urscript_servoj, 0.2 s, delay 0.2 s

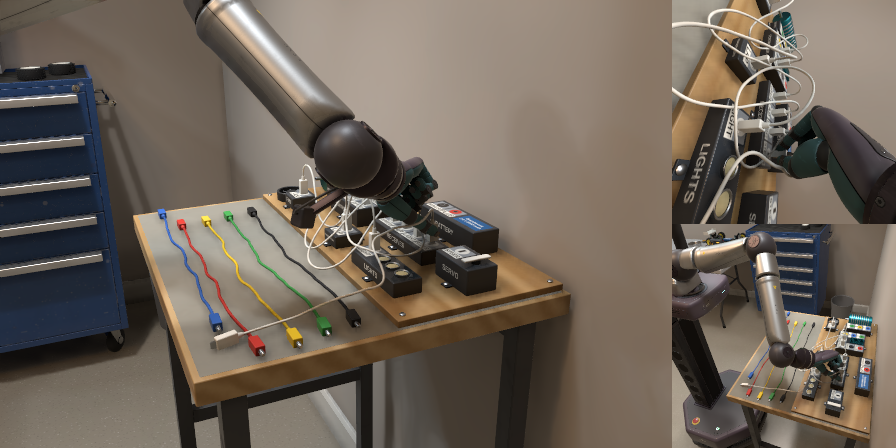R joints -3 78 -45 77 -54 -75 7, 704 -118 877, 65 -8 -75, 32 93 18, 0, tips 8 38 124, 17 55 126, 7 45 63, -10 43 55, -22 42 51. Torso joints 752. Base. Camera 265 -842 1190, 36 87 -34, 92 -39 -2
servoj([-0.0535, 1.3546, -0.7805, 1.3432, -0.9376, -1.3007, 0.1275])
rq_move(255)
set_thumb([0.008, 0.038, 0.124])
set_index([0.017, 0.055, 0.126])
set_middle([0.007, 0.045, 0.063])
set_ring([-0.010, 0.043, 0.055])
set_little([-0.022, 0.042, 0.051])
set_torso([0.752])
set_base([0.000, 0.000, 0.0000])

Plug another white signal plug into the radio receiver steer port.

servoj([-0.0236, 1.3763, -0.8186, 1.2548, -1.0466, -1.3830, 0.1165])
set_thumb([0.017, 0.064, 0.114])
set_index([0.021, 0.027, 0.115])
set_ring([-0.010, 0.043, 0.056])
set_little([-0.022, 0.041, 0.051])
set_base([0.000, 0.000, -0.0003])
